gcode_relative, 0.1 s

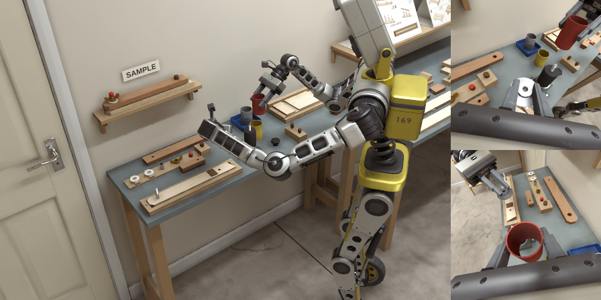R 499 -102 1064, 49 61 -63, 78 -62 1, 53. L 579 91 1029, 8 -82 -57, -100 -9 0, 25. Base. Camera -15 1486 2030, 32 -75 -59, -94 -35 -6

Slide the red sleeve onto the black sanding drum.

T1 G91 G1 X3.7 Y22.7 Z3.0 A0.4 B-0.1 C1.1 S52.3
T2 G91 G1 X0.0 Y0.0 Z0.0 A0.0 B0.0 C0.0 S0.4
